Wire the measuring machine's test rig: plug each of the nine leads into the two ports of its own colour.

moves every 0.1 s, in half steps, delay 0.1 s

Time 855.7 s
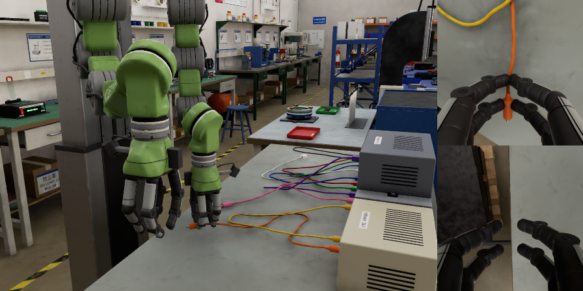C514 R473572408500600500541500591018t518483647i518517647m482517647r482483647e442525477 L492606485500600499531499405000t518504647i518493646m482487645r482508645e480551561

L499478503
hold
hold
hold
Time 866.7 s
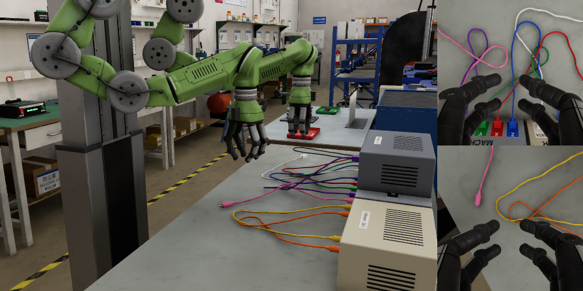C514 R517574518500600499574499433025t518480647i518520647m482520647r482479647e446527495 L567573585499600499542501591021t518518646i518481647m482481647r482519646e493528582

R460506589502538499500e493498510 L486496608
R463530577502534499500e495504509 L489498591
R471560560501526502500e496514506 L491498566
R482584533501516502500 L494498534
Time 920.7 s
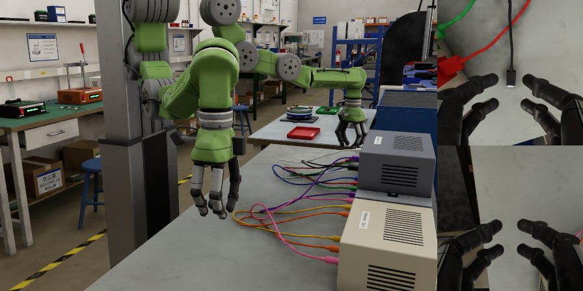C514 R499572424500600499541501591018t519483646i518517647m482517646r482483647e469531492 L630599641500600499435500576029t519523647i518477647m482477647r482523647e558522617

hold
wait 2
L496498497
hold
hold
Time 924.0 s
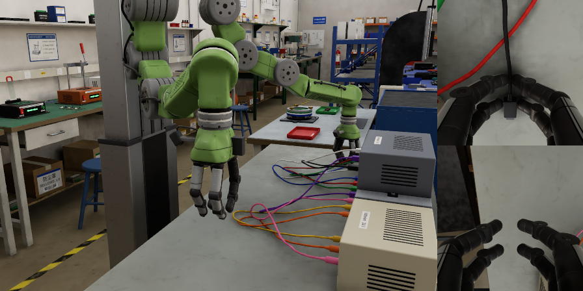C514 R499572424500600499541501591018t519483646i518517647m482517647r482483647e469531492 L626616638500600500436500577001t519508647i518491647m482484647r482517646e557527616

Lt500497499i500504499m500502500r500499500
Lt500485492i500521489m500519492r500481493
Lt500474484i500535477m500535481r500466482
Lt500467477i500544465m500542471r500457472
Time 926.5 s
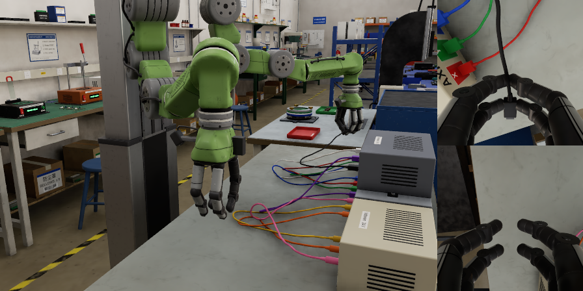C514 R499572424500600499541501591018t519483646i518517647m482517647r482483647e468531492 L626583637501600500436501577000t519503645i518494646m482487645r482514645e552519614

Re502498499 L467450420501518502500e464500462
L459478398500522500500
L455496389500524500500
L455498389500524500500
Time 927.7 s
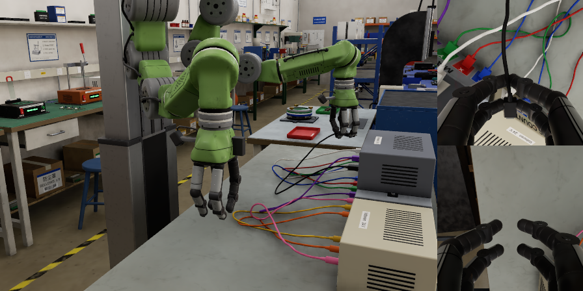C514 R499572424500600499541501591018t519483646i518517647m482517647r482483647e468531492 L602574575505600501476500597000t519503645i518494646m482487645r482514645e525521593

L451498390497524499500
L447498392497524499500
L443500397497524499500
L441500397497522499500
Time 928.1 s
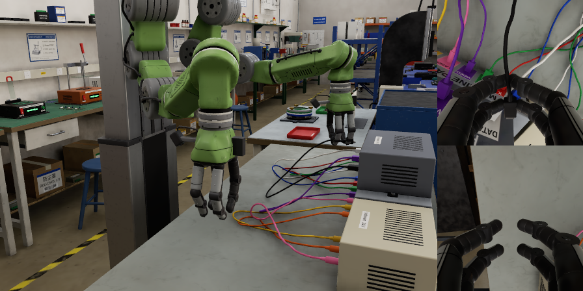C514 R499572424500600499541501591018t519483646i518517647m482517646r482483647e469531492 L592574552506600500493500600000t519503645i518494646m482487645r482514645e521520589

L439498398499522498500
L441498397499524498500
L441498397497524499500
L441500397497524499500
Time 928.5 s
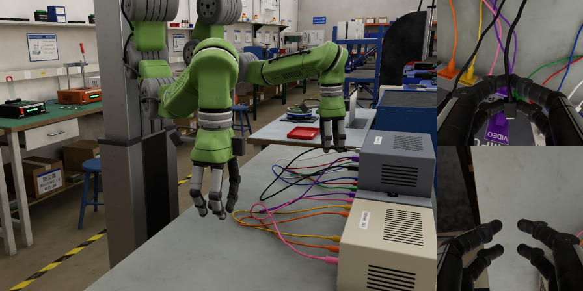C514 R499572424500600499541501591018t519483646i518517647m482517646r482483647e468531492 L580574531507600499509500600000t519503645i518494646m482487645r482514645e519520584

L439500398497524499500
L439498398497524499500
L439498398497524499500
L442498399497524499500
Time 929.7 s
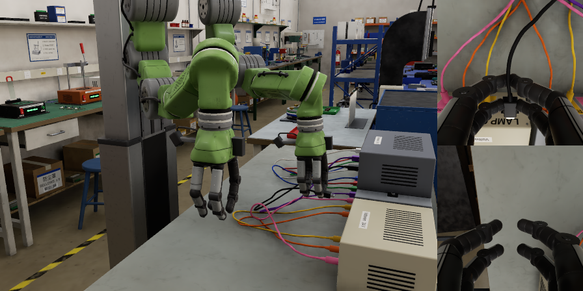C514 R499572424500600499541501591018t519483646i518517647m482517647r482483647e468531492 L558589482509599495543500590000t519503645i518494646m482487645r482514645e521521556

L515574495
L515572495
L519558493
L523540492
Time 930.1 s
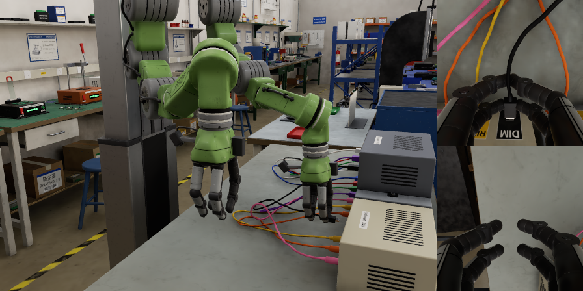C514 R499572424500600499541501591018t519483646i518517647m482517647r482483647e468531492 L561604481509599495543501590000t519503645i518494646m482487645r482514645e523525553

L516518497
hold
hold
hold
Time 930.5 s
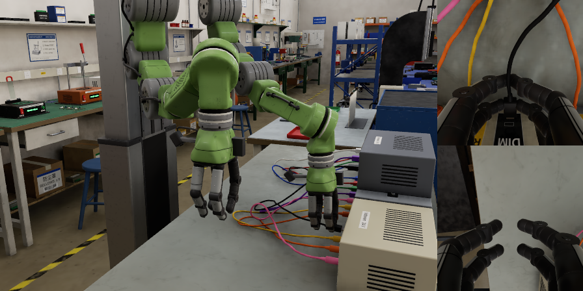C514 R499572424500600500541501591018t519483646i518517647m482517646r482483647e468531492 L564608480509599495543501590000t519503645i518494646m482487645r482514645e526525550

hold
hold
hold
L500500504
hold
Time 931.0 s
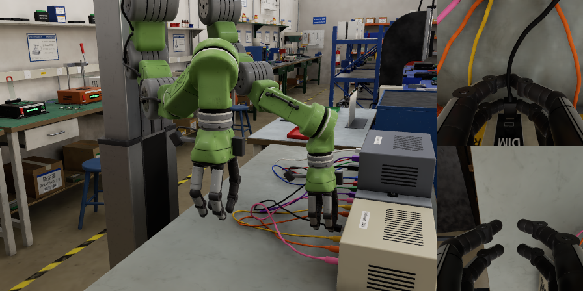C514 R499572424500600500541501591018t519483646i518517647m482517647r482483647e468531492 L564608480509599494543501590000t519503645i518494646m482487645r482514645e525525551

hold
hold
hold
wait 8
L485488509503500507500
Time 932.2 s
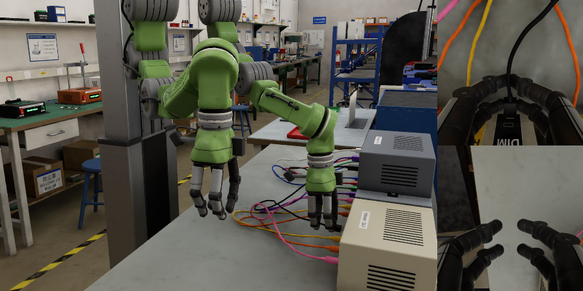C514 R499572424500600500541501591018t519483646i518517647m482517647r482483647e468531492 L564608480509599494543501590000t519503645i518494646m482487645r482514645e525526551

L472482515506500513500
L468494517508500512500
L470518516508500512500
L481536511
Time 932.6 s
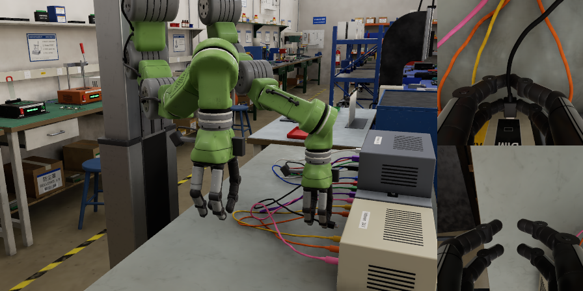C514 R499572424500600500541501591018t519483646i518517647m482517646r482483647e468530492 L560606482503600498543501590000t519503645i518494646m482487645r482514645e525524551

L494538505
L499534503
L501524502
L499514503
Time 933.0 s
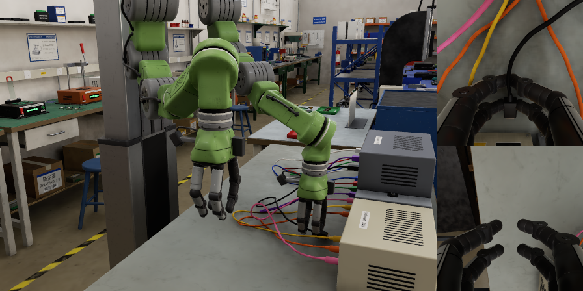C514 R499572424500600500541501591018t519483646i518517647m482517646r482483647e468531492 L557614483500600500543500590000t519503645i518494646m482487645r482514645e526525549

hold
hold
hold
hold
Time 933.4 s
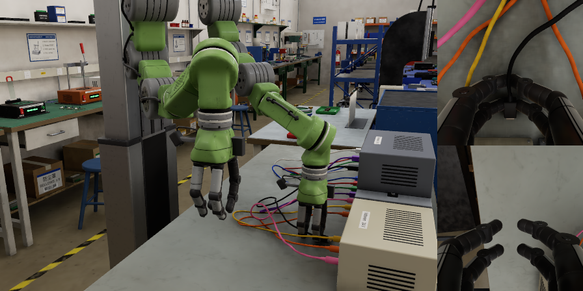C514 R499572424500600499541501591018t519483646i518517647m482517646r482483647e468531492 L557616483500600500543500590000t519503645i518494646m482487645r482514645e526526549

L499498503t499472481i500541469m500540473r500460474
L499496503t500483488i500529480m500530483r500471483
Lt500506498i500501495m500506496r500494496
Lt500521501i500480500m500487501r500511501
Lt500522501i500475501m500484501r500514501
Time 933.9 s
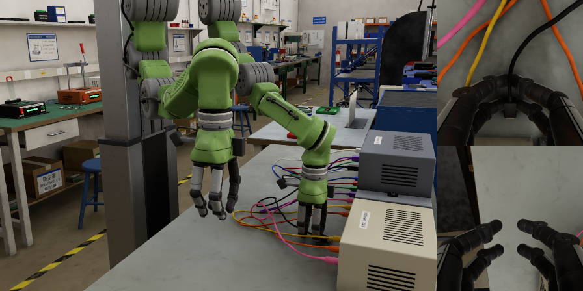C514 R499572424500600500541501591018t519483646i518517647m482517647r482483647e468531492 L557616483500600500543500590000t519506645i518495645m482487646r482515645e526526549

Lt500518502i500473503m500483502r500516502
Li500488501m500491501r500509501
L499496503i500497500m500498500r500502500
L499478503i500502500r500499500
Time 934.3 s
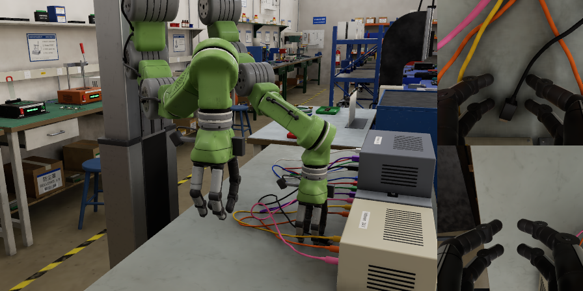C514 R499572424500600500541501591018t519483646i518517647m482517647r482483647e468531492 L557616483500600500543500590041t519527646i518470646m482471647r482529647e526526549

L501458502
L506442499m500501500
L512436497500498500500
L514442496500496500500
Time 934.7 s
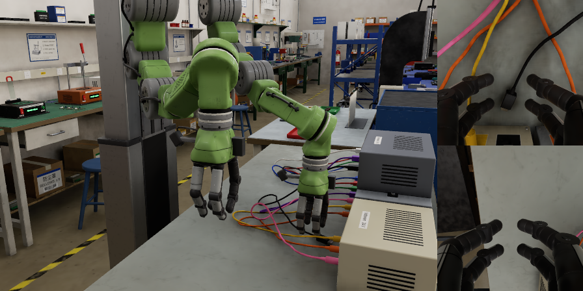C514 R499572424500600500541501591018t519483646i518517647m482517647r482483647e468530492 L558608483500600499543501590040t519528646i518472646m482471647r482528647e525524550

L512454497503496501500
L506474499
L503488501
L498500505500500500500
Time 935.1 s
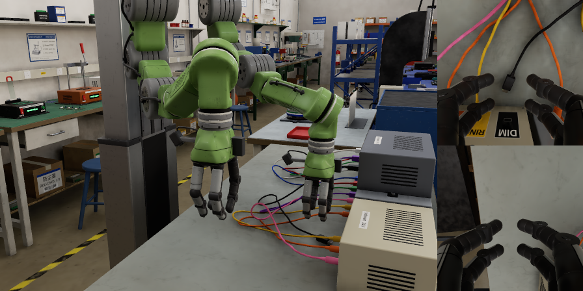C514 R499572424500600500541501591018t519483646i518517647m482517647r482483647e468530492 L560599482500600500541500591040t519528646i518472646m482472647r482528647e527520549

hold
L499498503
L499500503t500498500i500502500m500503500r500497500
L498508505500508500500t500495500i500504500m500505500r500495500
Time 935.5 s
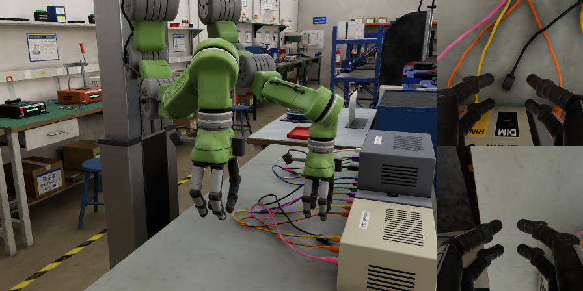C514 R499572424500600500541501591018t519483646i518517647m482517647r482483647e468530492 L560599482500600500541500591040t519528646i518472646m482472647r482528647e527520550

L496518506500518500500
L497524508500524500500i500504500m500504500r500496500
L497526508499528498500t500495499i500508499m500508498r500492498
L496530511497530499500t500499500i500501500m500501500r500499500
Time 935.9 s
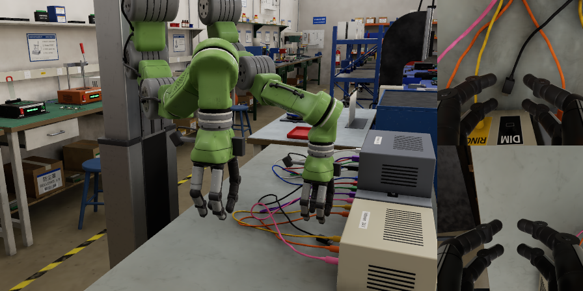C514 R499572424500600500541501591018t519483646i518517647m482517646r482483647e468531492 L560602482499600500548500588032t519523646i518475646m482476647r482524646e526522550

L496532511498530501500t500496499i500504499m500505499r500495499
L497536508500524500500t500502501i500498501m500497501r500503501
L498540505500518500500
L498540505500510500500r500503501
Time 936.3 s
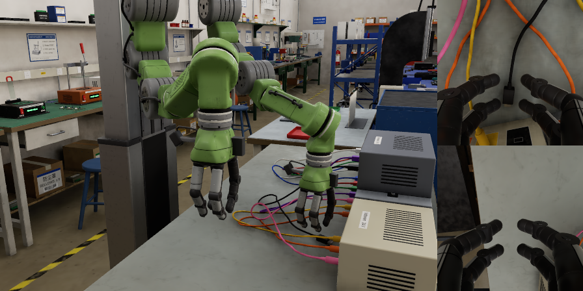C514 R499572424500600499541501591018t519483646i518517647m482517647r482483647e468530492 L559609484499600500567500575025t519520646i518479646m482481646r482520646e526525550

L499532503
L499518503
hold
hold
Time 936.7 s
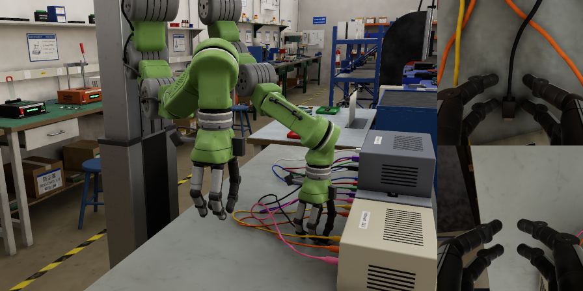C514 R499572424500600500541501591018t519483646i518517647m482517647r482483647e468530492 L559616484499600500570500572029t519523647i518478647m482478646r482522646e527526549

hold
Lt500497500i500503500m500502500r500498500
Lt500495500i500505500m500505500r500495500
Lt500494500
Lt500495500i500505500m500505500r500495500
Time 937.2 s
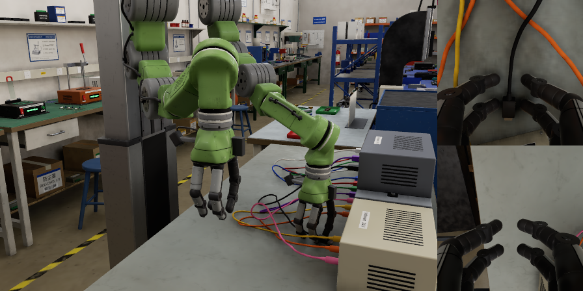C514 R499572424500600500541501591018t519483646i518517647m482517647r482483647e468531492 L559616484500600500570500572025t519521647i518479647m482479646r482521646e527526549

Lt500495500i500505500m500505500r500495500
Lt500495500i500505500m500505500r500495500
Lt500495500i500505500m500505500r500495500
Lt500495500i500505500m500499500r500501500
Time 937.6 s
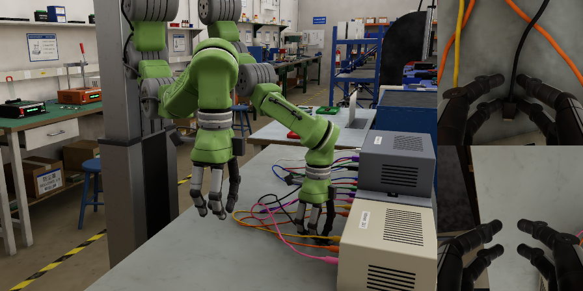C514 R499572424500600500541501591018t519483646i518517647m482517646r482483647e468531492 L559616484500600500570500572012t519514647i518486647m482484647r482516647e527526549

Lt500495500i500505500m500499500
Lt500494500i500505500r500501500
Lt500495500i500505500
L497504504t500494500i500506500
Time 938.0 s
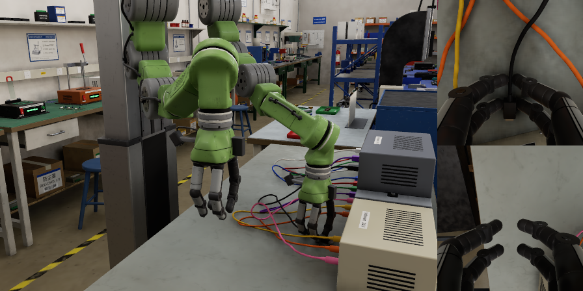C514 R499572424500600500541501591018t519483646i518517647m482517647r482483647e468531492 L560616484500600500570500571002t519509647i518490647m482483647r482517647e527527549

Lt500493499i500507499
Lt500494499i500505499
Lt500485493i500520490m500519493r500481493
Lt500473484i500536477m500534482r500465482
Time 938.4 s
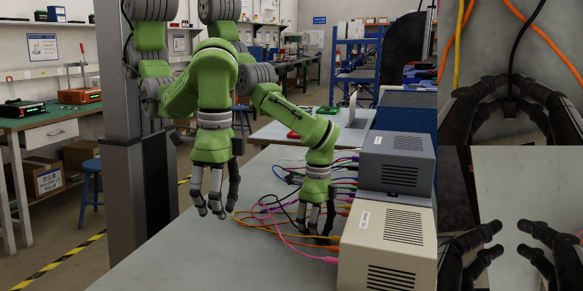C514 R499572424500600499541501591018t519483646i518517647m482517647r482483647e468531492 L560615484500600500570500571001t519508649i518491648m482483647r482517647e527526549

Lt499465476i500546464m500544470r500456470
Li500545465m500542471
L497502504t500467477r500458471
L497488504i500544466
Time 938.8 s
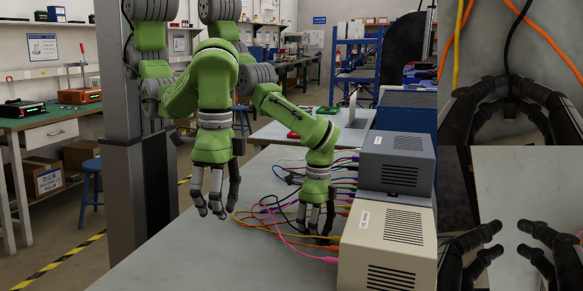C514 R499572424500600500541501591018t519483646i518517647m482517647r482483647e468531492 L560616484500600501570500571000t518506647i518492647m482487646r482514646e527526549

L497470504
L498448501
L499440503
L499448503
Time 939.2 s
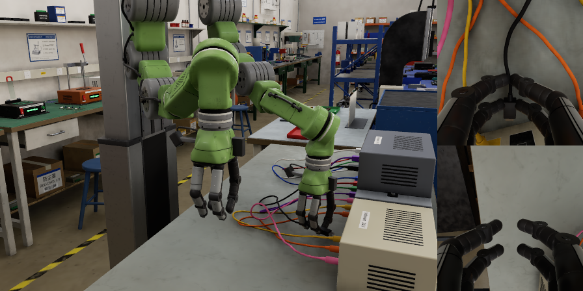C514 R499572424500600500541500591018t519483646i518517647m482517647r482483647e468530492 L559609484500600500570500572000t519506647i518492647m482487646r482514646e526525551

L499464503500500500500
L499480503
hold
hold
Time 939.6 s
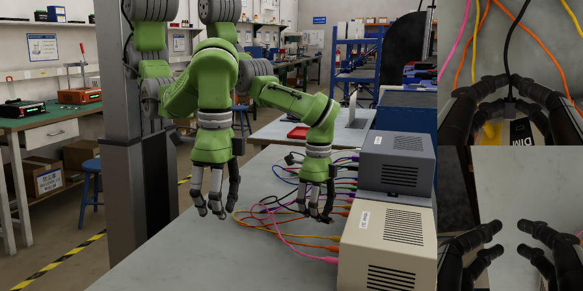C514 R499572424500600500541501591018t519483646i518517647m482517647r482483647e468530492 L559602484500600500570500572000t519506647i518492647m482487646r482514646e525523552

hold
hold
L499472503
L499442503
L499414503
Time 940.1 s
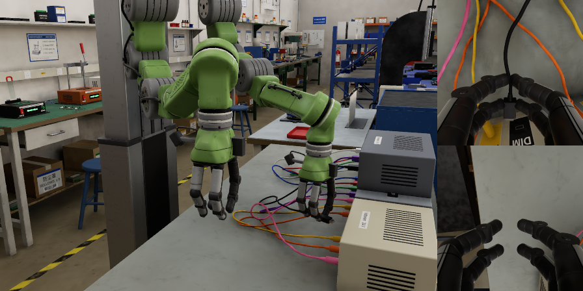C514 R499572424500600500541501591018t519483646i518517647m482517647r482483647e468531492 L559602484500600500570500572000t519506647i518492647m482487646r482514646e525523552

L497402504
L495396503500494500500
L493406503500486500500
L486440504500476500500
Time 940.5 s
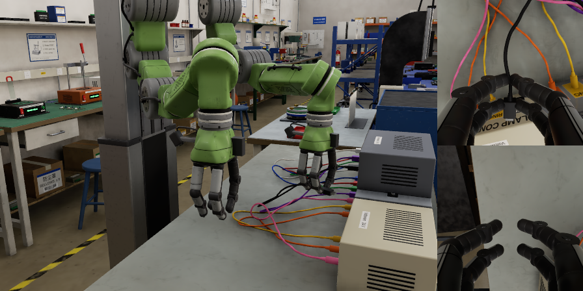C514 R499572424500600500541501591018t519483646i518517647m482517647r482483647e468530492 L559582484500600499569501573000t518506647i518492647m482487646r482514646e524516554

L481476502499468498500
L479502503499464498500
L484514503499466498500
L494536501499476498500
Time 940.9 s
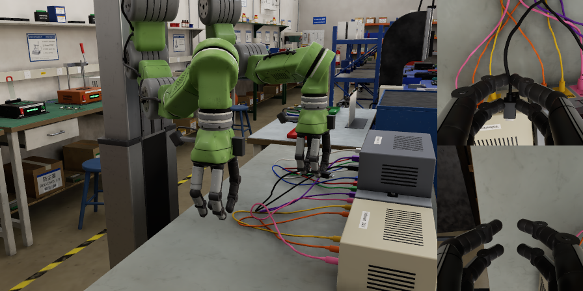C514 R499572424500600500541501591018t519483646i518517647m482517646r482483647e468530492 L556574484502600498552500585000t518506647i518492647m482487646r482514646e522513556

L505558497499488498500
L513568494
L515570495498498501500
L515568495
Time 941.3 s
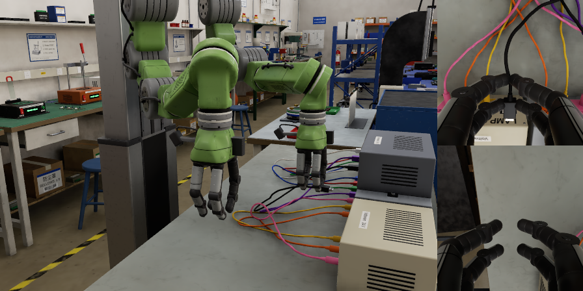C514 R499572424500600499541501591018t519483646i518517647m482517646r482483647e468531492 L556583484503600499542500591000t518506647i518492647m482487646r482514646e522516554

L514566496
L514566496
L515564495
L519550493
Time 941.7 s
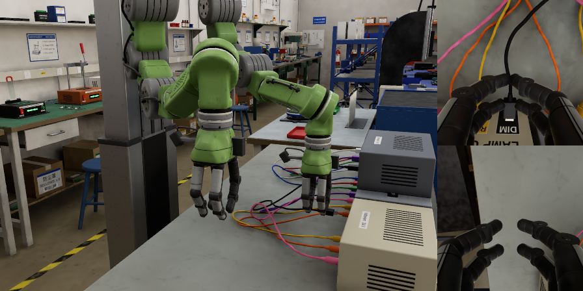C514 R499572424500600499541501591018t519483646i518517647m482517647r482483647e468531492 L559598482502600499541500591000t518506647i518492647m482487646r482514646e525521551

L521532492
L515514495
hold
hold
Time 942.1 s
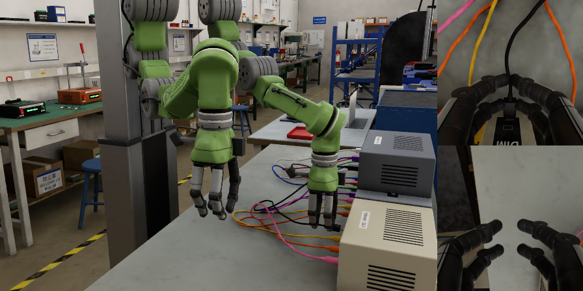C514 R499572424500600499541501591018t519483646i518517647m482517647r482483647e468531492 L563607480502600499542500591000t518506647i518492647m482487646r482514646e528522547

hold
hold
hold
hold
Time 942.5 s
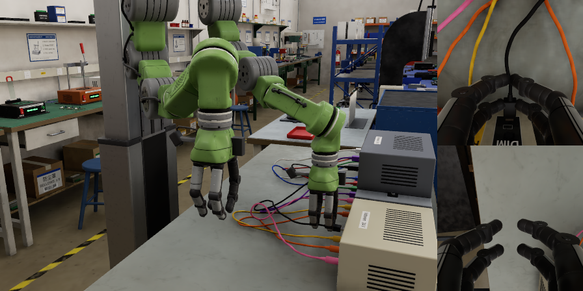C514 R499572424500600500541501591018t519483646i518517647m482517647r482483647e468530492 L563607480503600498542501591000t518506647i518492647m482487646r482514646e528522547

hold
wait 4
L505496497
L511494495
L513494494e509496487
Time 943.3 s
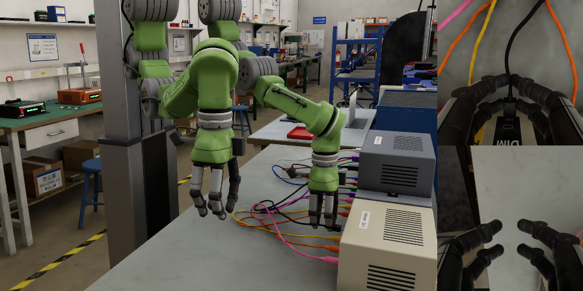C514 R499572424500600500541501591018t519483646i518517647m482517647r482483647e468531492 L564607480503600498542501591000t518506647i518492647m482487646r482514646e529521547

L511498495
L512498497
L512496497
Le506508493
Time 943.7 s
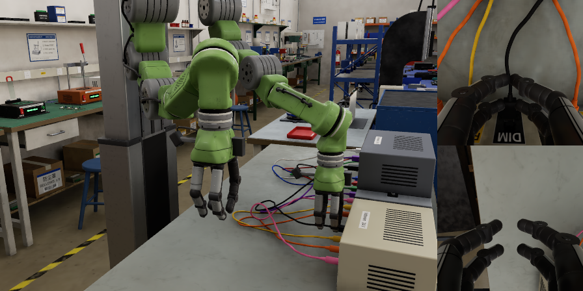C514 R499572424500600500541501591018t519483646i518517647m482517647r482483647e468531492 L567607478502600498542501591000t518506647i518492647m482487646r482514646e530521545

Re501498497 L506496499499500498500e502510499
Le502508499
hold
hold
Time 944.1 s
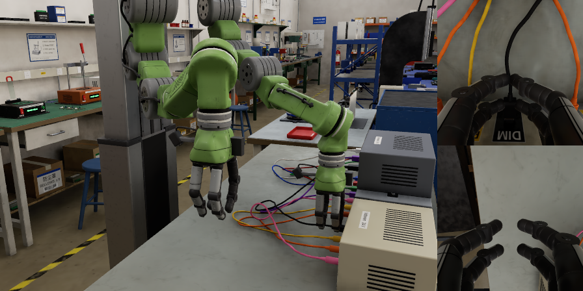C514 R499572424500600500541500591018t519483646i518517647m482517647r482483647e468531492 L567607478502600498542500591000t518506647i518492647m482487646r482514646e531522545

hold
hold
L508498498
L509498496
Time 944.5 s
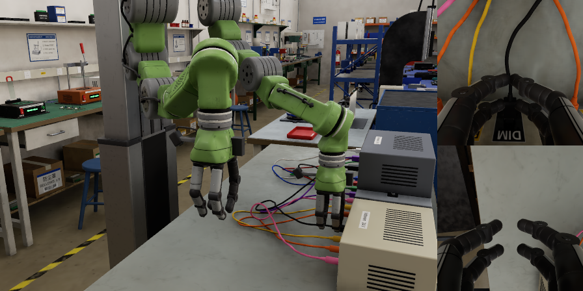C514 R499572424500600500541501591018t519483646i518517647m482517647r482483647e468531492 L567607478502600498542500591000t518506647i518492647m482487646r482514646e531522545

L514498493
L519496493
L519496493
hold
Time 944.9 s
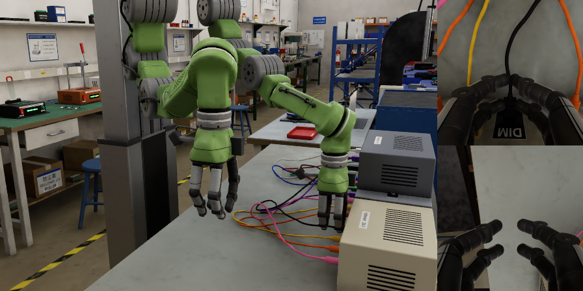C514 R499572424500600499541501591018t519483646i518517647m482517647r482483647e468531492 L568607477502600499542500591000t518506647i518492647m482487646r482514646e532521543

hold
L510496498
L503496501
L495496504
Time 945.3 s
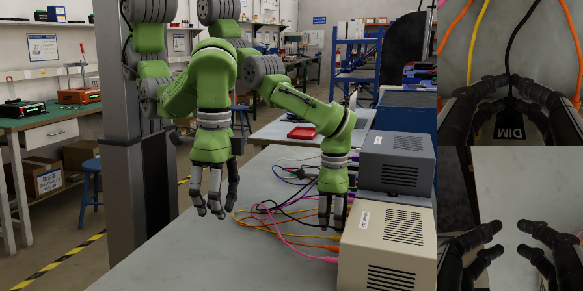C514 R498572424500600499541501591018t519483646i518517647m482517647r482483647e468531492 L568607477502600499542500591000t518506647i518492647m482487646r482514646e532521543

L495496504
L495496504
hold
hold
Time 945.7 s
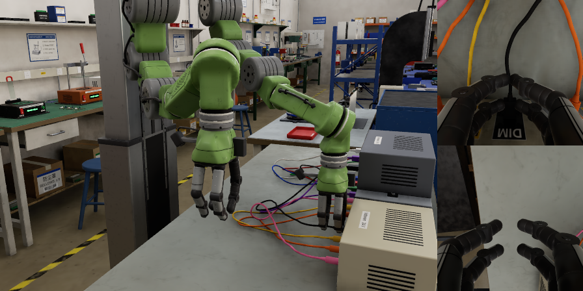C514 R499572424500600500541501591018t519483646i518517647m482517647r482483647e469531492 L568607478503600498542501591000t518506647i518492647m482487646r482514646e531522544

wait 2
L497498504t500469479i500543468m500541473r500459473
Lt500479487i500531480m500530483r500469483
Lt500499496i500507495m500510496r500490496
L497498504t500512499i500490499m500495500r500504500
